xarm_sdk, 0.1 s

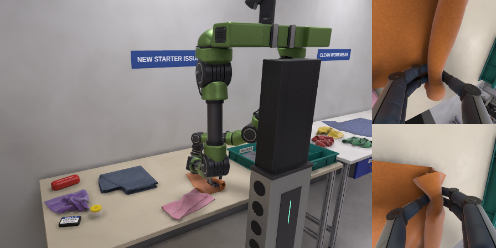R 506 -49 41, 0 -50 -87, 0 -87 50, 15, tips 0 -15 144, 12 18 147, -12 18 147. L 335 -25 41, 0 -50 -87, 0 -87 50, 11, tips 0 15 144, 12 -14 145, -12 -13 145. Base. Camera -797 876 815, 82 -49 -28, -51 -86 0
right.set_servo_cartesian([506.0, -49.4, 41.2, 150.0, 0.1, 0.0])
right.set_gripper_position(104)
right.move_thumb(0.0, -14.6, 143.7)
right.move_index(11.5, 18.1, 146.7)
right.move_middle(-11.5, 17.7, 146.6)
left.set_servo_cartesian([334.7, -25.0, 41.4, 150.0, 0.0, -0.3])
left.set_gripper_position(75)
left.move_thumb(0.0, 14.8, 144.5)
left.move_index(11.5, -13.7, 145.1)
left.move_middle(-11.5, -13.3, 145.2)
base.move(0.0, 0.0, 0.0)

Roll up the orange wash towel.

right.set_servo_cartesian([506.3, -45.1, 38.2, 142.4, -0.2, 0.0])
right.set_gripper_position(1)
right.move_thumb(0.0, -7.1, 141.1)
right.move_index(11.5, 9.3, 143.6)
right.move_middle(-11.5, 8.9, 143.5)
left.set_servo_cartesian([335.6, -19.9, 38.7, 142.4, -0.3, 0.3])
left.set_gripper_position(2)
left.move_thumb(0.0, 7.1, 141.6)
left.move_index(11.5, -8.5, 143.5)
left.move_middle(-11.5, -8.3, 143.6)
